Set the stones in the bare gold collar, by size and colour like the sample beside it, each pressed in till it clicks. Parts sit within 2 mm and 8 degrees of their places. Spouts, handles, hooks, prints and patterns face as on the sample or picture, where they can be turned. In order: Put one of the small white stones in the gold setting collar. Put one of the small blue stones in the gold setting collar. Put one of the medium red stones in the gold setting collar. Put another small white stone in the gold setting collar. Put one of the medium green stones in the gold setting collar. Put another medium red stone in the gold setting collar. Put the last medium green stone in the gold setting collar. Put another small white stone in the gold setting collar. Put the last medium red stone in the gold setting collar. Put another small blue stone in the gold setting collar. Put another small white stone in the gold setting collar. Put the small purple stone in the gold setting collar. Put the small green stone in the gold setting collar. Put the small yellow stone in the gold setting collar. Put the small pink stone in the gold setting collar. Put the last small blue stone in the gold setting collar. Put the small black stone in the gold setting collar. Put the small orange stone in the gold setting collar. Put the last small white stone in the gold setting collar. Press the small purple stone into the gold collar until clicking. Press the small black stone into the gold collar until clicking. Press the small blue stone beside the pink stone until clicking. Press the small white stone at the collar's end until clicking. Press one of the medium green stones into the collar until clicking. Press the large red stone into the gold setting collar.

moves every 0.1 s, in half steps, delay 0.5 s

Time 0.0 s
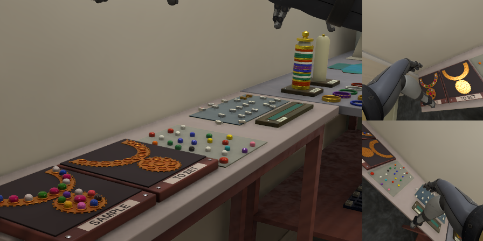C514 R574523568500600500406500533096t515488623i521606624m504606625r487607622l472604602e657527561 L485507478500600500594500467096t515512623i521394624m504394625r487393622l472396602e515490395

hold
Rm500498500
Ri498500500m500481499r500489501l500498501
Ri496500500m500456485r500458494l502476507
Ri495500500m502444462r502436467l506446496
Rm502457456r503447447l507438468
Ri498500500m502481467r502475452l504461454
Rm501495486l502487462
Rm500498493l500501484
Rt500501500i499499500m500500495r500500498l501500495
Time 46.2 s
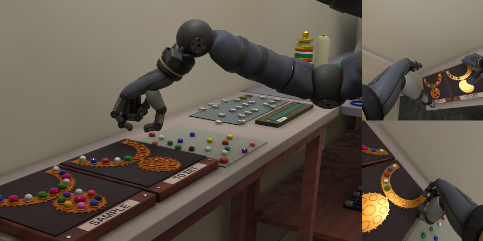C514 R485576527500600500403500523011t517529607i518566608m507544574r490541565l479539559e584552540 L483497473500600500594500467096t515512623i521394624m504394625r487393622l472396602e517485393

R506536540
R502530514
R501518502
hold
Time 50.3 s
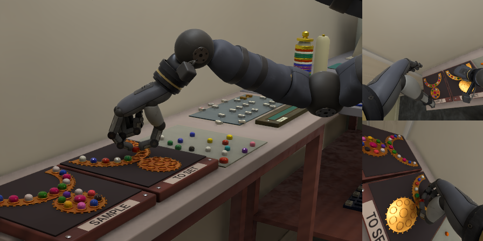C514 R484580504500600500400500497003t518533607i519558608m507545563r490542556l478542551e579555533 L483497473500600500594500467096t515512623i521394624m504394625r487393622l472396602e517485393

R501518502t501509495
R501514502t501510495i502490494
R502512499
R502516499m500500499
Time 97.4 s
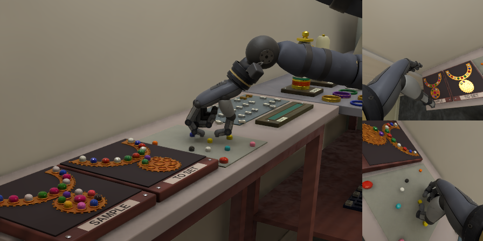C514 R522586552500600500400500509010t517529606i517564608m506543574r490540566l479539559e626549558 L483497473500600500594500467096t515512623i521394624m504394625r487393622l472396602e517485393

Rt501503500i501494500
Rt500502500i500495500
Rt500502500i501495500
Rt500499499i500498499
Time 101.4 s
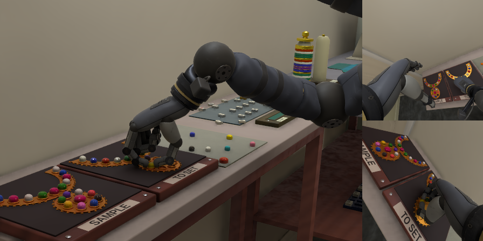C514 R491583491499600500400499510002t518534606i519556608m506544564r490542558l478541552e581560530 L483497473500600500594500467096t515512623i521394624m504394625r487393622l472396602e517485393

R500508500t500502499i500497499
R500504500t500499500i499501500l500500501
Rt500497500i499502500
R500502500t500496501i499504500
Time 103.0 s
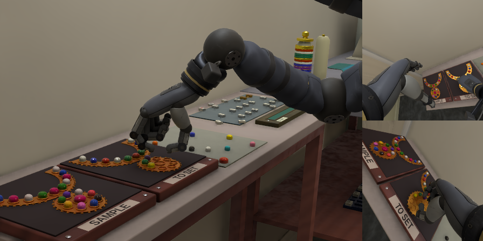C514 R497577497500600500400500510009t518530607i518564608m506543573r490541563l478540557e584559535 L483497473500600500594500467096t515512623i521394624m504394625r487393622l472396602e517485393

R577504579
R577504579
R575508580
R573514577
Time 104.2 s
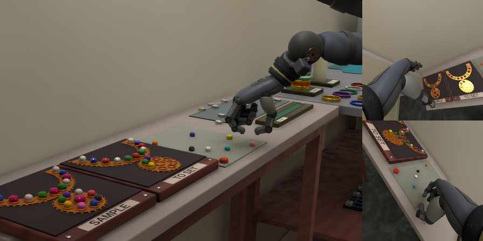C514 R545583546500600500400500510009t518530607i518564608m506543574r490540566l479540559e646533563 L483497473500600500594500467096t515512623i521394624m504394625r487393622l472396602e517485393

R500510500t499505500i500495500
R500520500
Rt500504500
R500504500i501495500
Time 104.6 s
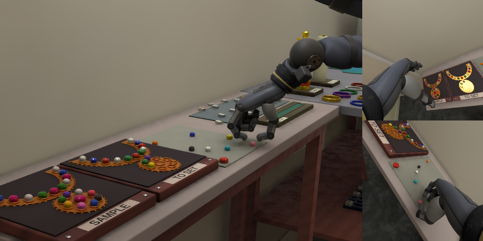C514 R546586547500600500400500510009t518530607i518564608m506543574r490540566l479540559e648531563 L483497473500600500594500467096t515512623i521394624m504394625r487393622l472396602e517485393

Rt501501500i501495500
Rt500501500
Rt500500499i500499499
Rt500502498i500498498m500500497r500500498l500500498
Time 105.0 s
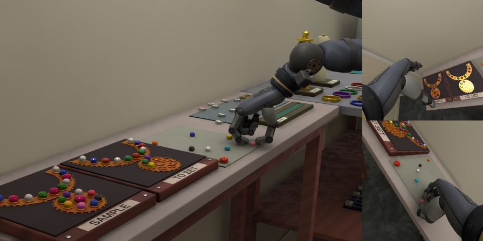C514 R546589547500600500400500509003t517534607i518560608m506543574r490540566l479540559e648532562 L483497473500600500594500467096t515512623i521394624m504394625r487393622l472396602e517485393

Rr500500497
Rt501504498i501496498m500500497l500500497
R499496498m500500497r500500497
R497480497500496500500m500500497r500500497l501501498
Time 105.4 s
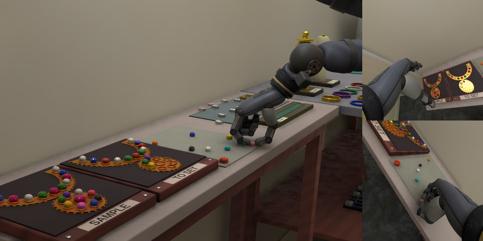C514 R546588547500600500400500510001t518534607i519557608m506543574r490540566l479540559e648532562 L483497473500600500594500467096t515512623i521394624m504394625r487393622l472396602e517485393

R491464489500492500500t500505498i500496498m500500497l501501498
R474454470500488500500m500500497r500500497l501501498
R455454446500484500500e444550496
R442466434500482500500m500500497r500501497l500500498
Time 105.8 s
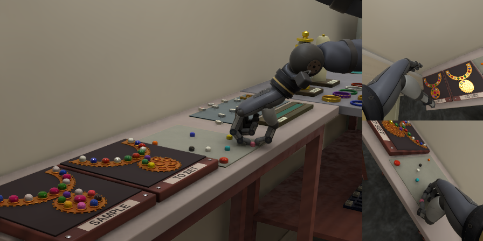C514 R546589547500600500400500510001t518534606i519557607m507543571r490540563l479540556e648532562 L483497473500600500594500467096t515512623i521394624m504394625r487393622l472396602e517485393

R437480428500482500500
R436490426500484500500
R436492426500484500500t500503499i500497499m500501498r499501499l500501499
R437494425500484500500t500502499i500498499m500501500r499501500l500501500
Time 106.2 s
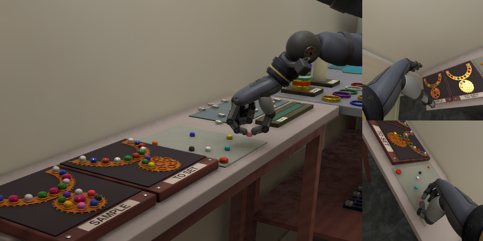C514 R542581542500600500400500502001t518534606i519557608m507544567r490540560l479541554e645534562 L483497473500600500594500467096t515512623i521394624m504394625r487393622l472396602e517485393

R437496425501484502500m500500502r500501501l500500501
R436498426501484502500r500500502l500499502
R436500426500484500500m500500503r500500502
R436502426498484501500
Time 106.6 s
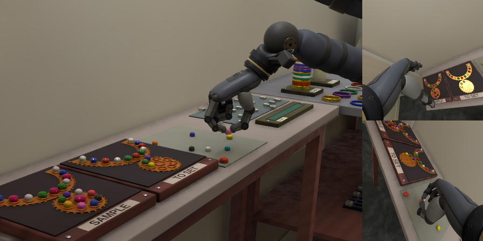C514 R528576527500600500401500489001t518534606i519557608m507544565r490541558l479541552e626547559 L483497473500600500594500467096t515512623i521394624m504394625r487393622l472396602e517485393

R438504426498482501500
R444508432500482500500
R452510441501484502500
R466514461500488503500t501503499i501497499
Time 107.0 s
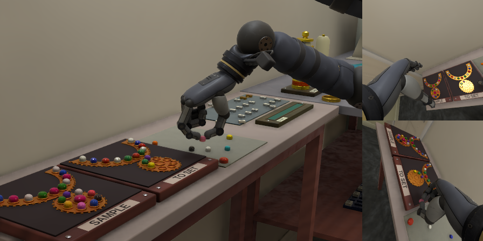C514 R513576510500600501403500477001t517534606i518557608m507544566r490542559l478541553e606554551 L483497473500600500594500467096t515512623i521394624m504394625r487393622l472396602e517485393

R482516479498492501500m500500499r500500499
R493510492t501504498i501496498m500500498l501500499
Rt500504498
Rr500500499l500501499
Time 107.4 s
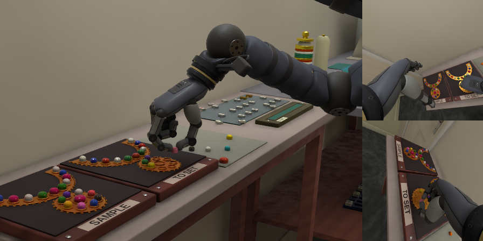C514 R502577496501600500406501465001t517534606i518557608m507544567r490542560l478540554e589556541 L483497473500600500594500467096t515512623i521394624m504394625r487393622l472396602e517485393

Rm500500499
R500502500
R500510500
R500516500
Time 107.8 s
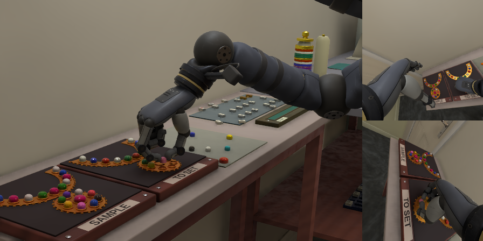C514 R496580490500600500409500459001t518534606i519557608m507544566r490542559l479540554e584557537 L483497473500600500594500467096t515512623i521394624m504394625r487393622l472396602e517485393

R500516500
R500514500
R500512500
R502514499r500501499
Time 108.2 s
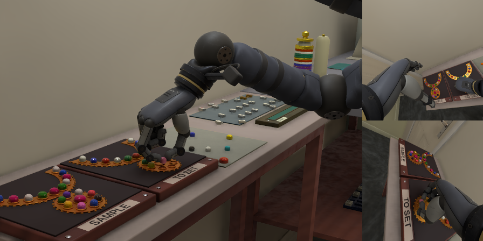C514 R496580490500600500409500459001t518534606i519557608m507544565r490542558l478541553e584557537 L483497473500600500594500467096t515512623i521394624m504394625r487393622l472396602e517485393

R502514499i501495498m500500499l501500499
Rr500501498
Rt501505499m500501498
Rl500500499
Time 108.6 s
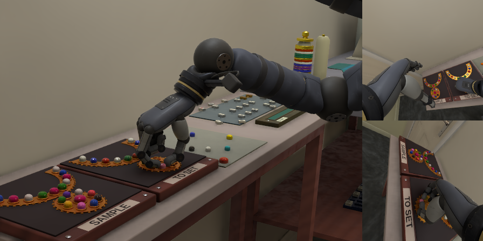C514 R496583490500600500409500459001t517534606i519556608m507544565r490542558l478541553e585558536 L483497473500600500594500467096t515512623i521394624m504394625r487393622l472396602e517485393

Rt501504499i500496499
R502510499t500501500i500499500m500499501
R502506499t500499500i500501500r500500501l500500501
R500504500t500497500i500502500
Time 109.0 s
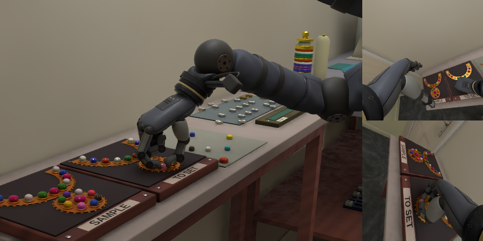C514 R496583490499600500409499459001t517534606i519557607m507544564r490543557l479541552e585558536 L483497473500600500594500467096t515512623i521394624m504394625r487393622l472396602e517485393

R500502500t500496501i500504500
R502498499t500495501i500505500
R500494500
R500486500t500499499i499504500m500500502r500499501l501499501
R501478504t500501500m500499505r500499502l501499503
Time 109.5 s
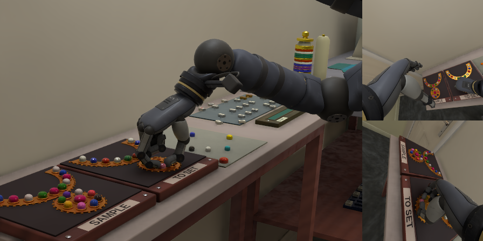C514 R496583490499600500409499459001t517534606i519557607m507544564r490543556l478541551e585558536 L483497473500600500594500467096t515512623i521394624m504394625r487393622l472396602e517485393

R507472526500504500500t500501500i499502501m500499507r500497504l500500503
R512472553500512500500m500500506r500499506l500499503
R519480579500518500500m499500505r500499505l500500503
R523490597500522500500r500500504
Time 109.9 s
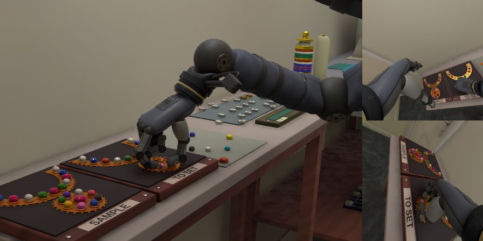C514 R496583490500600500409500459009t517529606i519562607m507544564r490543557l478541552e585558536 L483497473500600500594500467096t515512623i521394624m504394625r487393622l472396602e517485393

R524496601500524500500l500500502
R524498601500524500500r500500502
R523500602500524500500m500501501
R524502604502524499500l500500501e549480532
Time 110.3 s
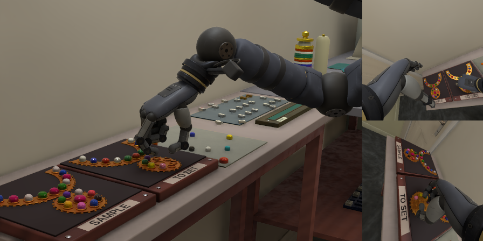C514 R497578496500600500407500463009t517530606i518564608m507543571r490540561l478541555e587556540 L483497473500600500594500467096t515512623i521394624m504394625r487393622l472396602e517485393

R524502604502524499500
R524504601500524500500l501499501
R524510601500524500500
R523514599500524500500
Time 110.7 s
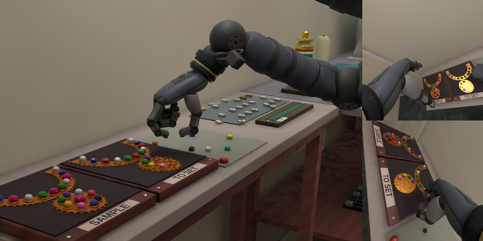C514 R503576518499600500402499480009t517530606i518565608m506543573r490540565l478540558e598554548 L483497473500600500594500467096t515512623i521394624m504394625r487393622l472396602e517485393

R521524588500524500500
R517532571500522500500
R510534545503518500500
R505530517503514500500
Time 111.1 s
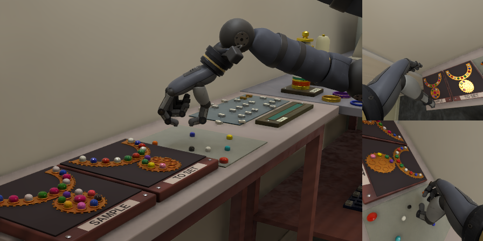C514 R508577541500600500400500499009t517530606i518565608m506544574r490540566l478540559e608550554 L483497473500600500594500467096t515512623i521394624m504394625r487393622l472396602e516485393

R501518502
R499504498500502500500
hold
hold
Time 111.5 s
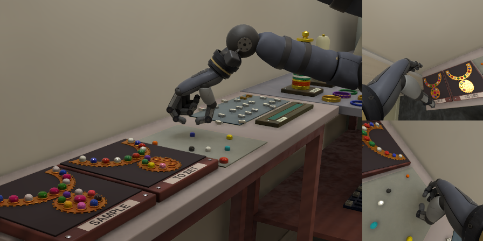C514 R513582560500600499401500517009t517530606i518565608m506544574r490540566l479539559e615549556 L483497473500600500594500467096t515512623i521394624m504394625r487393622l472396602e516485393

R502510499t500504500i500496500
R502518499t500505500i500495500
R499514498i500495500
Ri500495500
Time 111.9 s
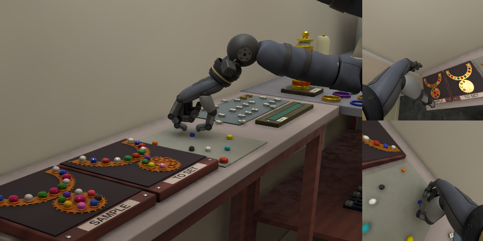C514 R513586563500600500403500523009t517530606i518565608m506544574r490540566l479539559e616550556 L483497473500600500594500467096t515512623i521394624m504394625r487393622l472396602e516485393

Ri501494500
hold
Rt500498500i500499499
R503500500t501501498i500498497m500500499r500500499l500500499
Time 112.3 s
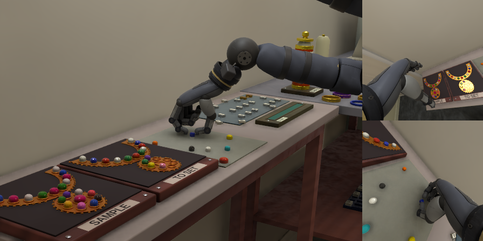C514 R513588563500600500403500523004t517534606i518561608m506544574r490540566l479539559e616551556 L483497473500600500594500467096t515512623i521394624m504394625r487393622l472396602e516485393

Rt501503498i500497498m500500497r500500497l500500497
R500500500i501496498
R499496498t500504498m500500497r500500497
R499480496t500503499m500500497r500500497l501501498
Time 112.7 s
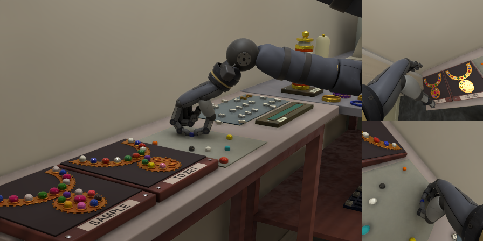C514 R513588563500600500403500523001t517534607i519557609m506544574r490540566l479539559e616551555 L483497473500600500594500467096t515512623i521394624m504394625r487393622l472396602e516485393

R498460486t500502499i500497499m500500497l500501498
R492452454m500500497r500501498
R485454422
R482466404
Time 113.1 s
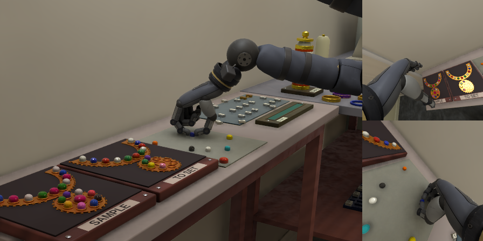C514 R513589563500600500403500523001t518534606i519557608m506544572r490540564l479539557e616551556 L483497473500600500594500467096t515512623i521394624m504394625r487393622l472396602e516485393

R481480397
R482490394i501496498r499501499
R482494394t500503499m500500499l500500499
R482496394t500504498m500500498r500501498l500501499e448514471
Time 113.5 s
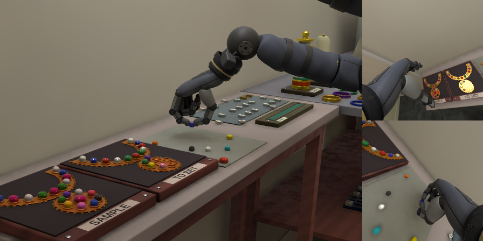C514 R512581558500600500403500523001t518534606i518557608m506544568r491540561l479540555e615550556 L483497473500600500594500467096t515512623i521394624m504394625r487393622l472396602e516485393

R482498394i501495497r500501498l500501498
R480500395m500501497r500501497
R481504397i501496498l500501498
R482508404t500502499i500497499m500500499r500500499l501500500
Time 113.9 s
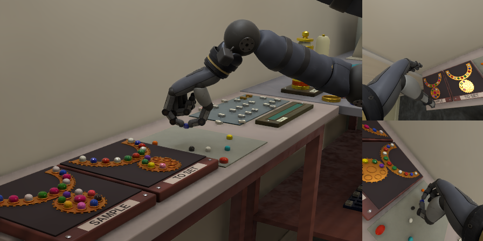C514 R508576533500600500403500523001t518534606i519556608m506544567r490541560l479540555e606553552 L483497473500600500594500467096t515512623i521394624m504394625r487393622l472396602e516485393

R486510417m500499502r500499501
R491516444m500499503r500499502l501499502
R495518470r500499502
R499512487
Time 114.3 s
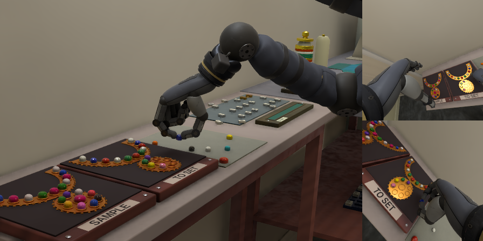C514 R504576510500600500403500523002t518534607i519556608m506545565r490542558l478541553e594557544 L483497473500600500594500467096t515512623i521394624m504394625r487393622l472396602e517485393

R500504497
hold
hold
R500508500t500503498i501496497m500500501r500500501l500500501
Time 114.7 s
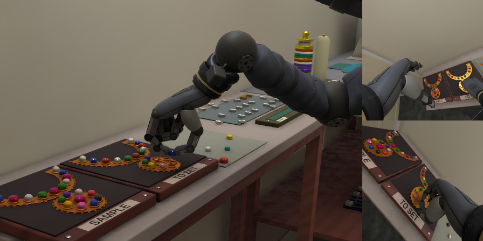C514 R501579494500600500403500523001t518534607i518556608m506544566r490542559l479541553e585560534 L483497473500600500594500467096t515512623i521394624m504394625r487393622l472396602e517485393

R500518500t500504498m500501500r500501500l501500500
R501518502m500501499r500501499l500500499
R500512503m500501498r500501498l500501498
R500512500m500500498r500501498
R500516500i501495498m500500498r500501498
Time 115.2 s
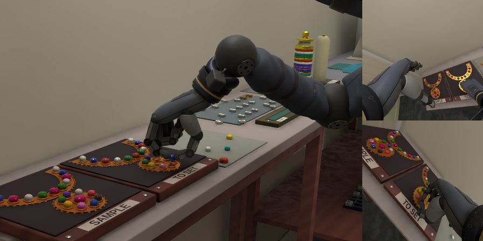C514 R501580493500600500403500523001t518534607i518556608m506544567r490541559l479541554e585561533 L483497473500600500594500467096t515512623i521394624m504394625r487393622l472396602e517485393

Rt500505497i501494497l500500499
R500514500t500506497i501493497m500500498r499500498
Rt500507497i501492496l500500499
Rt501508497i502491496
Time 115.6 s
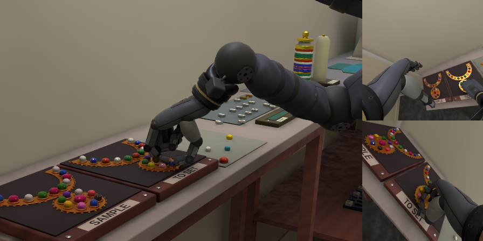C514 R501583493500600500403500523002t518534607i519556608m506545566r490542559l479541553e586562533 L483497473500600500594500467096t515512623i521394624m504394625r487393622l472396602e517485393

R500512500t500506498i501493497
R500508500t500502499i500497499
R500504500t500499500i499501500m500500501r500500501
Rt500497501i500502500
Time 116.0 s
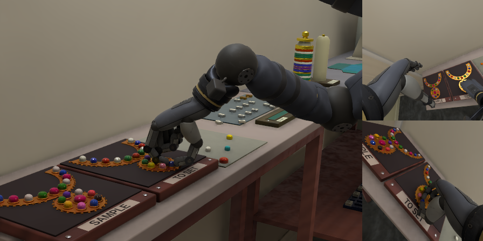C514 R501583493499600500403499523002t517534606i519557607m506545564r490543557l478541552e586563533 L484497473500600500594500467096t515512623i521394624m504394625r487393622l472396602e517485393

R500502500t500496502i500504500
R500500500t500495501i499505500
R500494500t500496500
R500486500t500498499i499503500m500499502r500500502l500500501
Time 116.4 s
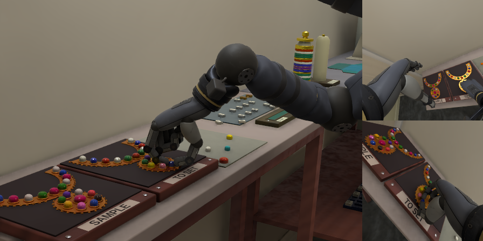C514 R501583493499600500403499523002t517534606i518557608m506545563r489543556l478541551e586563533 L483497473500600500594500467096t515512623i521394624m504394625r487393622l472396602e517485393

R500476503t500501500i500502500m500499506r500500503l501497503
R506472522500502500500t500501500m500499507r500500504l501498505
R513472545500506500500m500500506r500498506l500499503
R518480566500508500500m500500505l500500502e530482540
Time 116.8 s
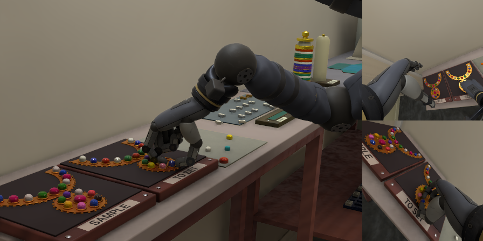C514 R501583493500600500403500523007t517531607i518561608m506545564r490543557l478541551e586563533 L483497473500600500594500467096t515512623i521394624m504394625r487393622l472396602e517485393

R523488584500508500500r500500502l500500502
R524496591500510500500r500500502
R524502591500510500500m500500501l501500502
R525508590500510500500l501500502
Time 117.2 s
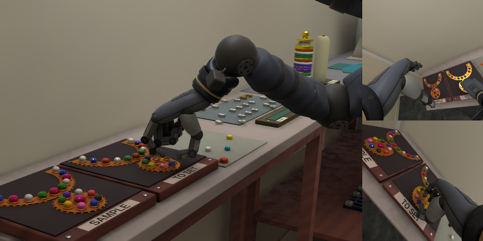C514 R501580494500600500403500523009t517529606i518563607m506543567r490542559l478540553e586561534 L483497473500600500594500467096t515512623i521394624m504394625r487393622l472396602e517485393

R524514588500510500500r500499501
R520526575500510500500l500500502
R515538556500510500500
R509538532502508499500
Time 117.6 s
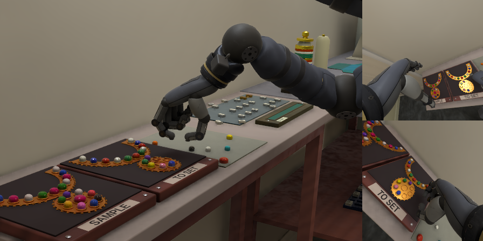C514 R506576512500600500405500530009t517530606i518564607m506543573r490541564l478539557e594558543 L483497473500600500594500467096t515512623i521394624m504394625r487393622l472396602e517485393

R502530511502506499500
R500516500
hold
hold
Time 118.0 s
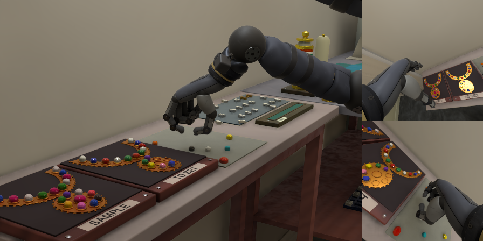C514 R511580531500600500407500537009t517530606i518564607m506543574r490540566l479539559e606556550 L483497473500600500594500467096t515512623i521394624m504394625r487393622l472396602e517485393

hold
R500508500t500505500i500495500
R500518500
R500514500
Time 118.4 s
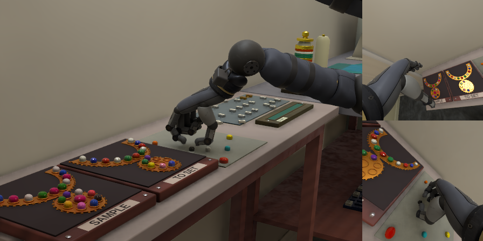C514 R512586535500600500409500541009t517530606i518564607m506543574r490540566l478539560e609558550 L483497473500600500594500467096t515512623i521394624m504394625r487393622l472396602e517485393

Ri500495500
Rt500501500
Rt500501500i500495500
Rt500499499i500499499
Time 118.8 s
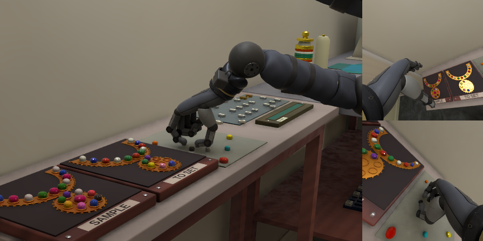C514 R512587535500600500409500541006t517532606i518562608m506543574r490540566l478539560e609558550 L483497473500600500594500467096t515512623i521394624m504394625r487393622l472396602e517485393

Rt501502498i501498498m500500498r500500498l501500498
Rt501503497i501497497m500500497r500500497
Rm500500497l501501497
R502498499t500504499i500496499m500500497r500500497l501500497
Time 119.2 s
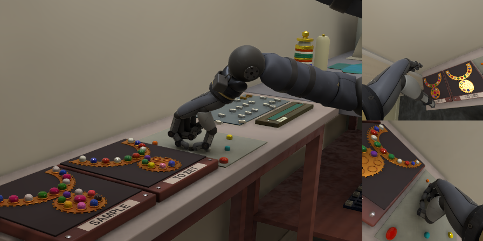C514 R512588535500600500409500541001t517534606i518557608m506543574r490540566l478539560e609559549 L483497473500600500594500467096t515512623i521394624m504394625r487393622l472396602e517485393

R500482497500496500500m500500497r500500497
R499464493500492500500i501495498m500500497l500500498
R491448471500490500500t501505498i501495498m500500497r500500497l500500498
R485446444500488500500e461486495
